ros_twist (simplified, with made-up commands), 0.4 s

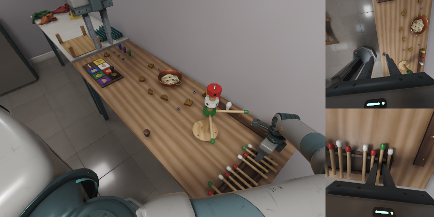R 649 -482 35, 0 0 -100, 95 -31 0, 20. L 521 210 498, 0 0 -100, 95 -31 0, 44. Base. Camera 113 -325 803, 56 39 -74, 52 -85 -5

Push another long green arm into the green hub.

right_twist: {linear: {x: -0.001, y: 0.000, z: -0.009}, angular: {x: 0.00, y: 0.00, z: 0.00}}
right_gripper: {position: 0.020}
left_twist: {linear: {x: 0.000, y: 0.000, z: 0.000}, angular: {x: 0.00, y: 0.00, z: 0.00}}
left_gripper: {position: 0.044}
cmd_vel: {linear: {x: 0.000, y: 0.000}, angular: {z: 0.000}}
